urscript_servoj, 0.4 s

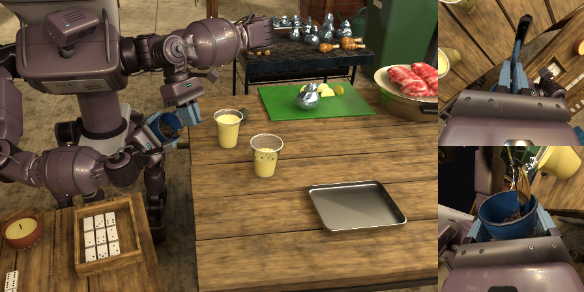R joints 116 14 -60 70 -24 69 -30, 586 286 116, -80 58 12, 26 53 -80, 77. L joints -22 112 88 123 85 -95 98, 655 365 181, 34 25 -91, 71 -70 8, 8. Torso joints 22. Camera 1495 348 684, -82 8 -57, 11 99 -1
servoj([2.0222, 0.2509, -1.0475, 1.2153, -0.4170, 1.1972, -0.5242]) # right
rq_move(47) # right
servoj([-0.3792, 1.9557, 1.5281, 2.1546, 1.4771, -1.6597, 1.7144]) # left
rq_move(233) # left
set_torso([0.022])

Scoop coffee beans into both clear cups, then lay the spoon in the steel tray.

servoj([2.0216, 0.2515, -1.0473, 1.2163, -0.4164, 1.1963, -0.5238]) # right
rq_move(73) # right
servoj([-0.3862, 1.9719, 1.5034, 2.2539, 1.4528, -1.6565, 1.8254]) # left
rq_move(255) # left
